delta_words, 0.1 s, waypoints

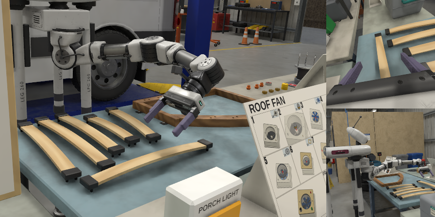R 20 355 950, -61 59 -53, -66 0 75, 110. Base. Camera 479, 2 31 95, 100 -6 0

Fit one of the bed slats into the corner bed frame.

R left 2 down 11 near 2 tipaway 0 close 40 B501500500
